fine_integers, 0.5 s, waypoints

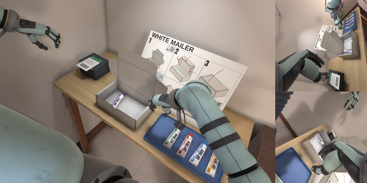R 446 -146 897, 24 -4 -97, 19 98 0, 36, tips 13 15 104, 18 63 106, 3 64 106. L 417 277 1056, 38 -1 -93, -60 76 -25, 26, tips 13 -20 104, 18 -59 105, 4 -58 105. Base. Camera 38 -202 1384, 67 24 -70, 40 -91 7
44637,-14640,89669,2805,28772,-289,3586,1294,1516,10431,1775,6348,10561,323,6375,10557,41695,27699,105557,-9522,26060,-1971,2575,1275,-2002,10432,1761,-5856,10520,355,-5818,10481,0,0,0

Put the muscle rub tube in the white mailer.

44360,-27783,86327,2642,28833,-311,3587,1316,1490,10430,1772,6310,10559,326,6382,10553,41715,27643,105570,-9525,26056,-1949,2651,1286,-1964,10434,1759,-5918,10520,353,-5815,10484,0,-5,-2
